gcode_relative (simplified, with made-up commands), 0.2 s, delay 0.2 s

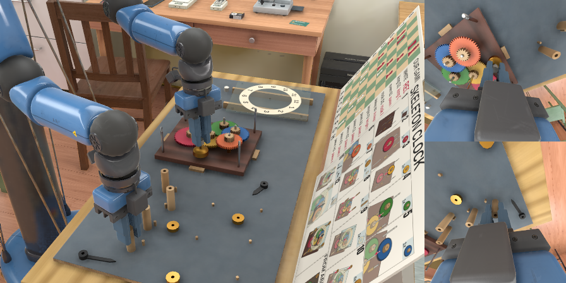R 476 -415 52, 0 0 -100, -34 -94 0, 15. L 512 -110 78, 7 -6 -100, -65 -76 0, 14. Base. Camera 822 -965 685, -26 79 -56, 95 31 0

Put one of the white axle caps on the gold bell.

T1 G91 G1 X0.0 Y0.0 Z0.0 A0.0 B0.0 C0.0 S0.0
T2 G91 G1 X-0.7 Y0.3 Z-9.5 A0.1 B0.6 C0.5 S0.4
